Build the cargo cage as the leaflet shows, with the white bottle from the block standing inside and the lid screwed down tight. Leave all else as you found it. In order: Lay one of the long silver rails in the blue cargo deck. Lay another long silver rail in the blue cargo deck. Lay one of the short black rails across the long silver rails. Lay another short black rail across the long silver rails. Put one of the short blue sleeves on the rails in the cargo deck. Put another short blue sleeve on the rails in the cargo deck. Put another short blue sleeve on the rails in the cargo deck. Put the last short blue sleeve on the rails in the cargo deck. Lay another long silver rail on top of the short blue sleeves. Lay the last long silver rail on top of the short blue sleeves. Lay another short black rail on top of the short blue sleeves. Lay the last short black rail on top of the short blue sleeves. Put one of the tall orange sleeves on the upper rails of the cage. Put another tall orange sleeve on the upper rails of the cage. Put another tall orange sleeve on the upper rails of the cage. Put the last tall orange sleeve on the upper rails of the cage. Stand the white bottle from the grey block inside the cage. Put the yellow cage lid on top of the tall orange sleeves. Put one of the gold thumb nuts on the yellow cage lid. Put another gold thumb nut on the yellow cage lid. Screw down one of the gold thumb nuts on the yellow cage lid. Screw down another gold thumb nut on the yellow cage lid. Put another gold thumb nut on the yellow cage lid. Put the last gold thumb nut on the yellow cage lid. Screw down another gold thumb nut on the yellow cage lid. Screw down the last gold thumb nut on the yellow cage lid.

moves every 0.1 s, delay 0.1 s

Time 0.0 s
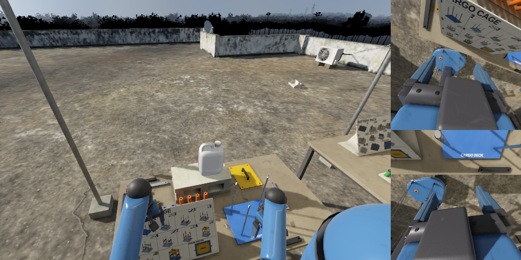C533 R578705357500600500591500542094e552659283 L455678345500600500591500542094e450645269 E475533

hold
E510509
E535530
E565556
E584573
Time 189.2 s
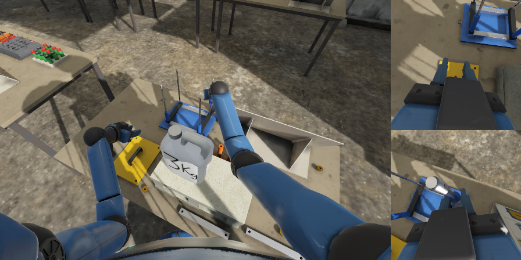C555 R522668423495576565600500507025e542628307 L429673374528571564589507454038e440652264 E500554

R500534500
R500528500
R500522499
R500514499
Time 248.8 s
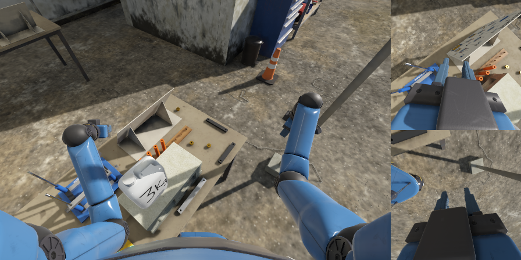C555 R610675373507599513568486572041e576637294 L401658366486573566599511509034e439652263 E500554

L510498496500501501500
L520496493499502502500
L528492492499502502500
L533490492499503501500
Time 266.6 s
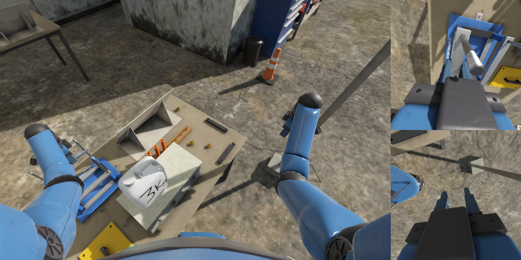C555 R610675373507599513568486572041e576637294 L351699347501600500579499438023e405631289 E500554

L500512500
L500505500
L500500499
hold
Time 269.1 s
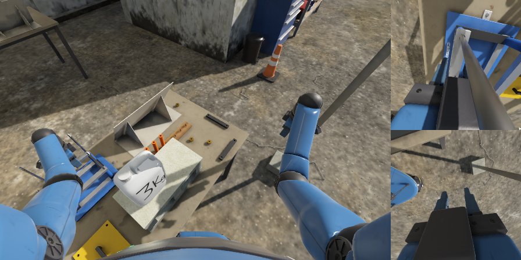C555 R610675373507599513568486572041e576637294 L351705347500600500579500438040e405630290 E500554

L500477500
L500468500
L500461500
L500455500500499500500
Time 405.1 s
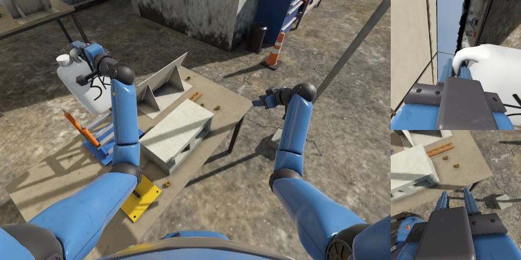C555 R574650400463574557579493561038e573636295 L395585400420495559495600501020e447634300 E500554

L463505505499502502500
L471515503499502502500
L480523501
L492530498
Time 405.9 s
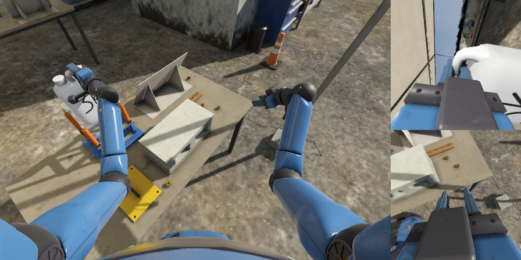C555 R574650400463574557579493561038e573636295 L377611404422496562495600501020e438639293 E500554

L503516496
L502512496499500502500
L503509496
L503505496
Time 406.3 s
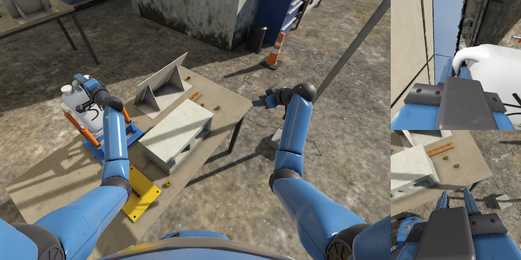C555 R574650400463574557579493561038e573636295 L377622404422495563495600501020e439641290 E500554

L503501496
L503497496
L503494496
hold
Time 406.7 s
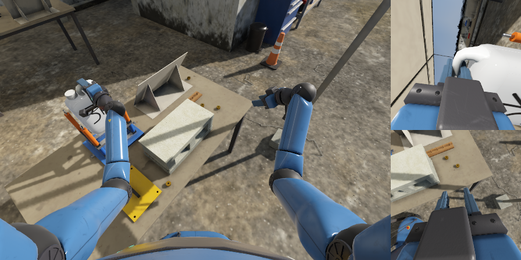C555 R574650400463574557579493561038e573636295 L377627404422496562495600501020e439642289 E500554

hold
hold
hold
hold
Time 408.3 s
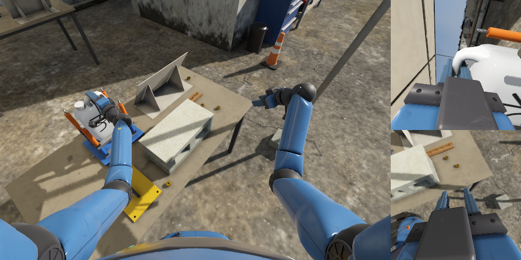C555 R574650400463574557579493561038e573636295 L378645403422492562491600503020e440642287 E500554

L502514497
L502511497
L502508497
L502506498
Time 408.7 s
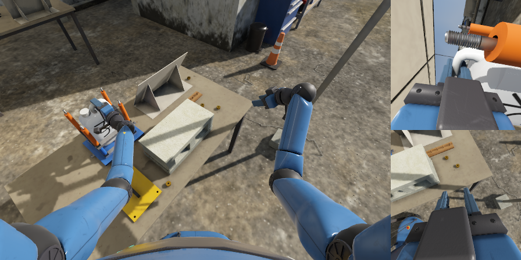C555 R574650400463574557579493561038e573636295 L378656403422492562491600502020e439641289 E500554

L502503498
L502500498
L502496498
L502493498
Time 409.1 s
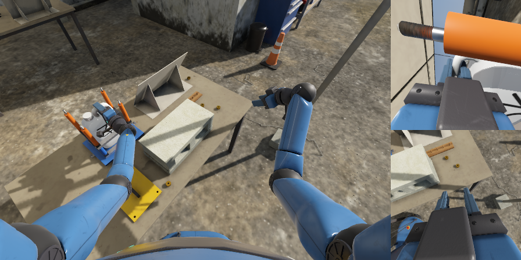C555 R574650400463574557579493561038e573636295 L378663403422492562492600502020e439640291 E500554

L502493498
L502493498
L502494498
L501495499
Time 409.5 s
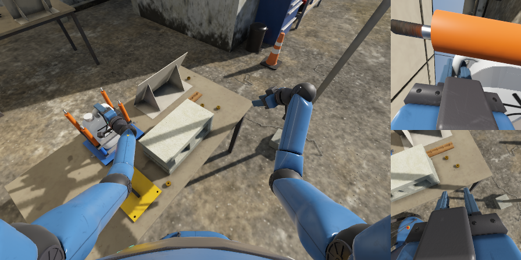C555 R574650400463573557579493561038e573636295 L378664403422492562491600502020e439639293 E500554

L501496499
L501497499
hold
hold
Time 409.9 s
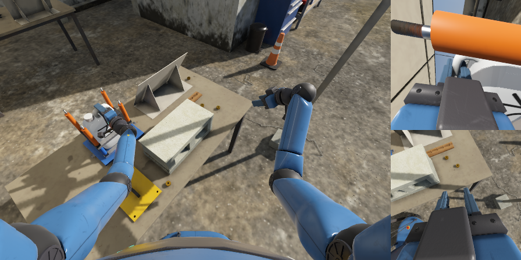C555 R574650400463573557579493561038e573636296 L378664404422491562491600502020e438639294 E500554

L501494499
hold
hold
hold
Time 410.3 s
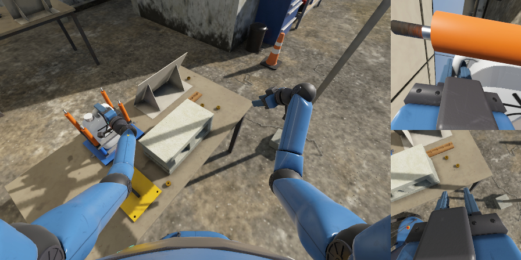C555 R574650400463574557579493561038e573636295 L378664403422492562491600502020e439639293 E500554

hold
hold
hold
L501493498
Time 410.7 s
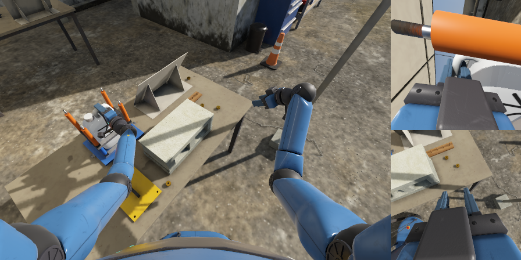C555 R574650400463573557579493561038e573636295 L378664403422491562491600502020e439639293 E500554

hold
hold
hold
L501493499499500502515
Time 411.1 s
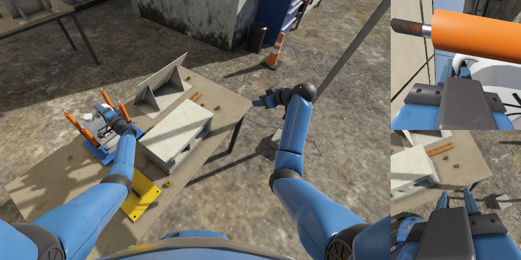C555 R574650400463573557579493561038e573636295 L378664403422491562491600502020e439640292 E500554

L502497499500500500508
hold
hold
hold
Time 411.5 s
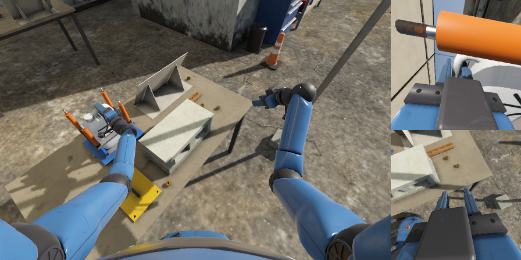C555 R574650400463573557579493561038e573636296 L378662404422491562491600503032e438639294 E500554

L505505495499500501500
L512505490
L520506483
L526505477
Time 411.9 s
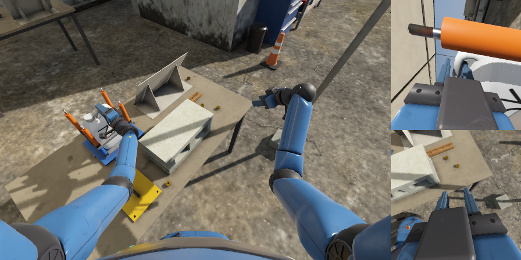C555 R574650400463573557579493561038e573636296 L382663401422490562490599503028e439641292 E500554

L529504473500499499500
L528505469502498497510
L521507464504495493500
L510508459505491489500
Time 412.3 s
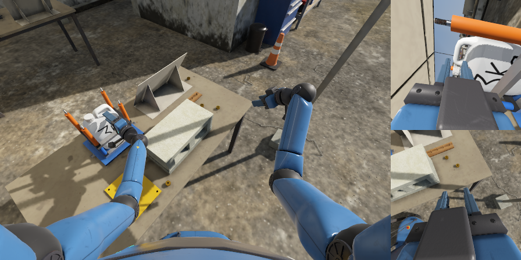C555 R574650400463573557579493561038e572637296 L392665391421492561492600504028e444648279 E500554

L500509458505488488500
L493508459505487488500
L489507461505486488500
L487508462504486488500
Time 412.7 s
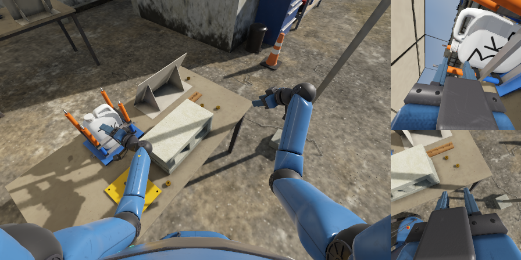C555 R574650400463573557579493561038e572636296 L393669371411504545510599512038e447652267 E500554

L488510464504487488500
L489510464503487488500
L491511465503487487500
L493511467503487487500
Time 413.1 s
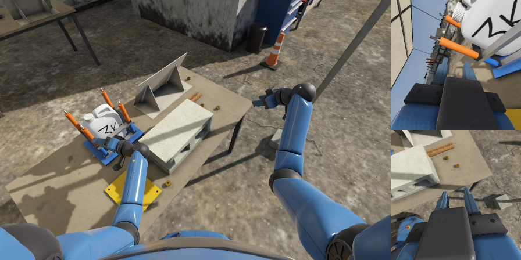C555 R574650400463573557579493561038e572636296 L388673355406519528525594521038e447653260 E500554

L496512468502487487500
L498513469501488486500
L501515471501489486500
L504515472502489485500
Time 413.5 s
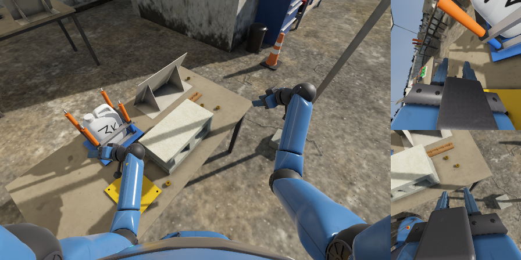C555 R574650400463573557579493561038e572636296 L387679341408538512540587530038e447654255 E500554

L507516474502489485500
L510517477502490485500
L513518481501491484500
L516519484501492484500
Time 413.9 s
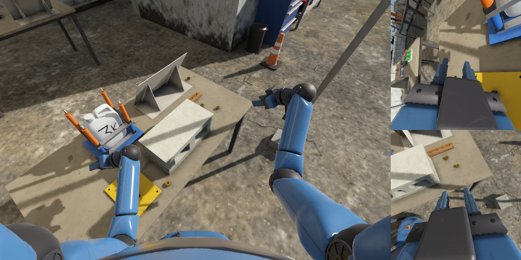C555 R574650400463573557579493561038e572636296 L390685332417556501552577539038e447654252 E500554

L519519488502492484500
L520519491503492484500
L519517493504492484500
L518514493505491484500
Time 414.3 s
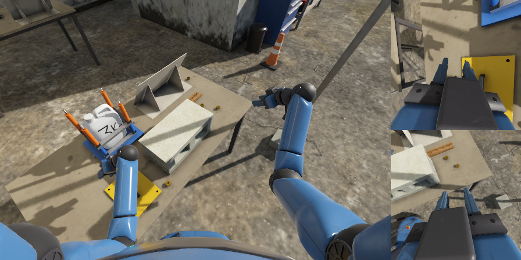C555 R574650400463573557579493561038e572636296 L399695326436576493564559549038e447654250 E500554

L516510492505491484500
L513506490505492485500
L512504489505492485500
L513502488504492484500
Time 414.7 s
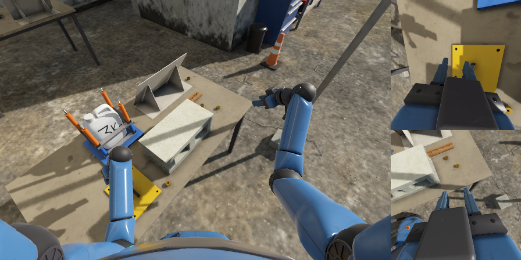C555 R574650400463573557579493561038e572636296 L406699322456590493569539562038e447654248 E500554

L515502490504493484500
L517505493504493485500
L518508496504494486500
L518509498504494488500
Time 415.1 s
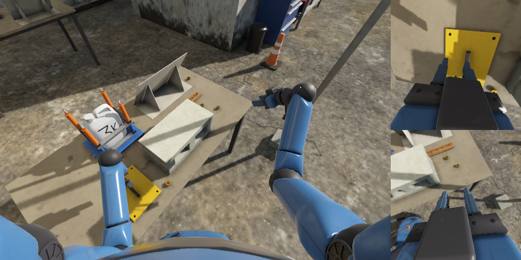C555 R574650400463573557579493561038e572636296 L413701318479598495568518571038e447654245 E500554

L517510500503495490500
L515510501502496491500
L512508502502497492500
L509506501501497494500
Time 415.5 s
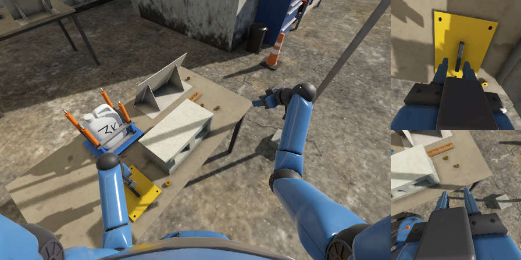C555 R574650400463573557579493561038e572636296 L420705318494600499564505576038e448654243 E500554

L507505501501498496500
L505503501
L502501500500500499500
hold
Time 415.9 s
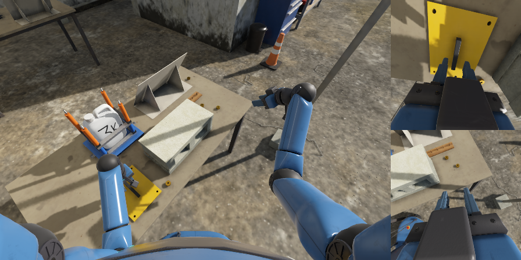C555 R574650400463573557579493561038e572636296 L422707319499600500563501578038e448654243 E500554

hold
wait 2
L500505499500499500500
L500511499
L501517499
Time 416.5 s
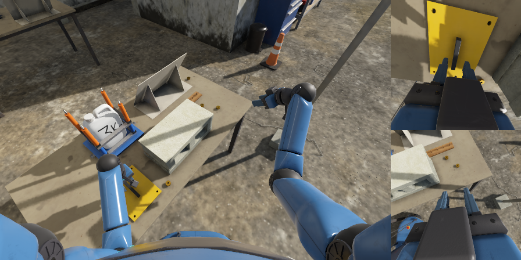C555 R574650400463573557579493561038e572636296 L422708319500600500562501578038e448654243 E500554

L501519499
L500521499501500500500
L500521499
L500518499
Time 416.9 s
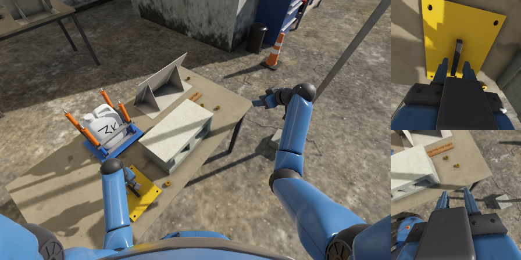C555 R574650400463573557579493561038e572636296 L422716318500600500562500578038e448654243 E500554

L500514500
L500509500
L500505500
L500503500
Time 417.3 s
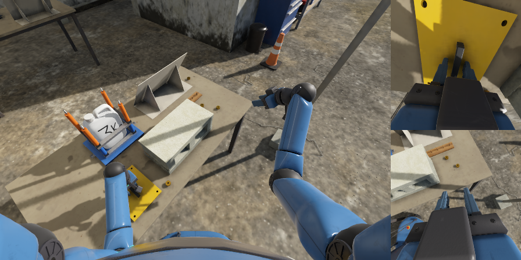C555 R574650400463573557579493561038e572636296 L422723318500600500562500578038e448654243 E500554

hold
hold
L500499500500500500462
hold
hold
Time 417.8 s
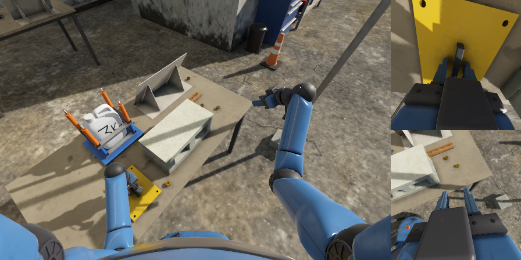C555 R574650400463573557579493561038e572636296 L422723318500600500562500578038e448654243 E500554

hold
hold
hold
hold
hold
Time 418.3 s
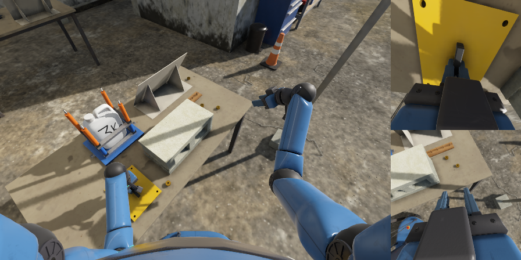C555 R574650400463573557579493561038e572636296 L422723318500600500562500578014e448654243 E500554

R501491504501500500500 L500490500
R503482508503500499500 L500478500500499499500
R505474512505500498500 L499467502
R506468514506500498500 L498458505501498500500
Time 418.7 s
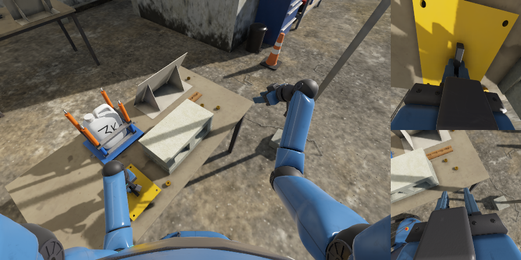C555 R575645403464572559579490560038e573635298 L423717318500600500562500579014e448654242 E500554

R506465515506500498500 L496453511501494501500
R505466514506500498500 L495451517502491501500
R503471512505500499500 L497449520503490500500
R502478509504500499500 L499449521504489499500
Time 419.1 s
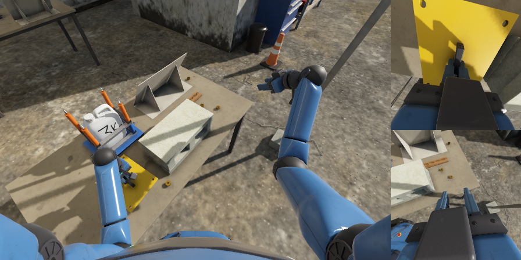C555 R577632408466568565579483559038e575630304 L421700323499600502555499583014e447654247 E500554

R502488504 L499451524508491498500
L499452528512493499500
L497453531513495501500
L495454533513496504500
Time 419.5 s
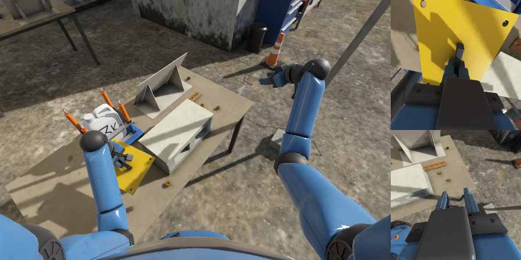C555 R578626411466566567578480559038e576627306 L420676335500599516542486590014e444653256 E500554

L491457535511496508500
L486461537508495510500
L482465538505493510500
L480468539503491509500
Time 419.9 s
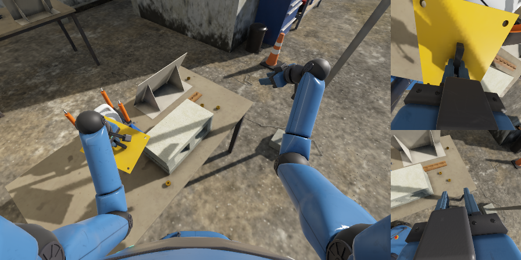C555 R578626411466566567578480559038e576628306 L415658351487595529538478590014e441651269 E500554

L478471540502490506500
L476474540501491503500
L473476539500491499500
L471478538499491496500
